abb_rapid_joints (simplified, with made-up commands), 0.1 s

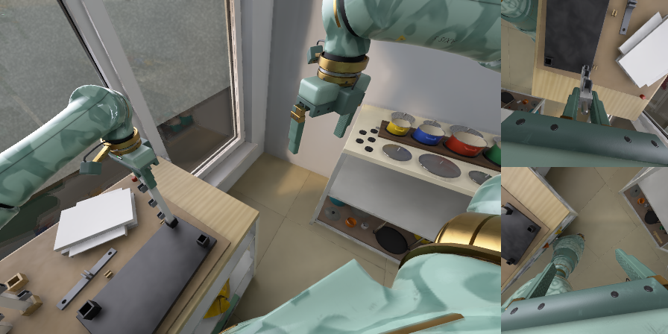R joints 136 68 -110 126 156 -120 98, 324 -298 411, 0 0 -100, 0 -100 0, 110. L joints 78 14 -68 77 119 -131 -130, 515 70 263, 0 0 -100, 82 57 0, 20. Torso joints 450. Base. Head -26 45. Camera 107 -36 640, 63 -31 -71, -44 -90 0
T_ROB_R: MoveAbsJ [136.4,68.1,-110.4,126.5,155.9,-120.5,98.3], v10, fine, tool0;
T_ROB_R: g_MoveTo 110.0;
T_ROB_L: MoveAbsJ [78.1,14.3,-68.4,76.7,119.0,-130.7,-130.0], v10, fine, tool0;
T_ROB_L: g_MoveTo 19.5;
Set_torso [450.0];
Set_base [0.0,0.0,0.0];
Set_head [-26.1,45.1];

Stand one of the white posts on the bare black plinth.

T_ROB_L: MoveAbsJ [77.5,14.3,-68.2,76.5,118.4,-130.3,-130.5], v30, fine, tool0;
T_ROB_L: g_MoveTo 1.5;
Set_base [0.0,-0.1,0.0];
